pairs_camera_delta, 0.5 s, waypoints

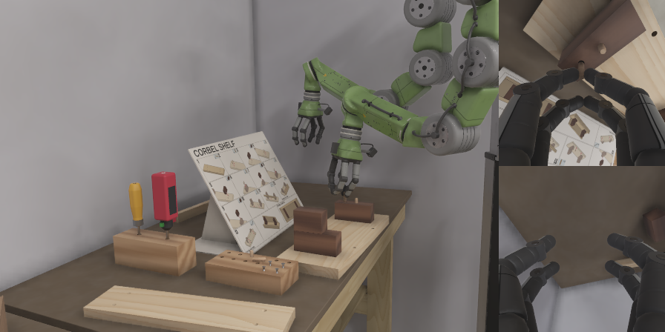R 212 -92 1707, -6 96 27, -70 15 -69, 58, tips 18 -37 147, 18 37 147, -18 37 147, -18 -37 146. L 257 71 1332, -16 98 11, 26 16 -95, 4, tips 18 9 147, 18 -11 146, -18 -4 145, -18 10 145. Base. Camera 420, -4 -98 -17

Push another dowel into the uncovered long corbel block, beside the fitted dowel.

R: position x=+0 y=+0 z=+0 grip=-1 thumb thumb_x=+0 thumb_y=+1 thumb_z=+0 index index_x=+0 index_y=+0 index_z=+0 middle middle_x=+0 middle_y=+1 middle_z=+0 ring ring_x=+0 ring_y=+1 ring_z=+0 | L: position x=+1 y=+2 z=+0 grip=-4 thumb thumb_x=+0 thumb_y=-5 thumb_z=-2 index index_x=+0 index_y=+8 index_z=-3 middle middle_x=+0 middle_y=+2 middle_z=-1 ring ring_x=+0 ring_y=-2 ring_z=-1 | base forward=+0 left=+0 turn_left=+0.0
